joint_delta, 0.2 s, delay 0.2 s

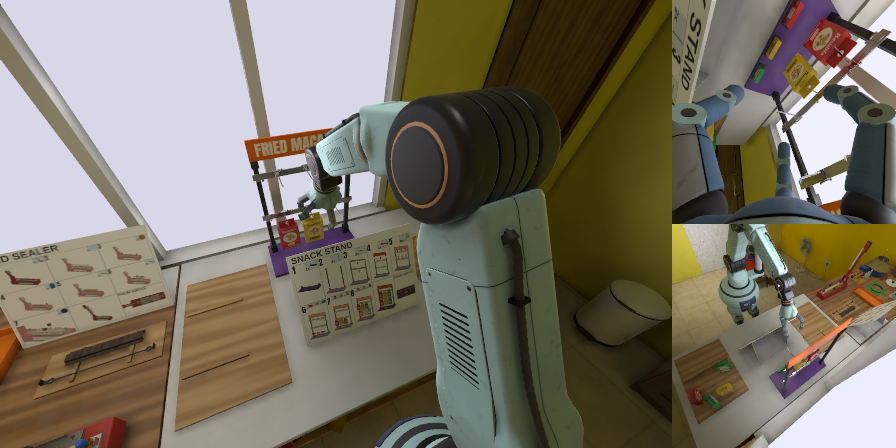R joints -3 23 94 -10 34 5, 618 10 1111, 43 -7 -90, 90 11 42, 98, tips 0 -57 147, 50 28 147, -49 28 147. Torso joints 318. Base. Camera 47 180 1578, 70 -26 -66, -35 -94 0

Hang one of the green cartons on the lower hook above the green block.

R642461511631529310501t500499500i500500500m500500500 B500500500
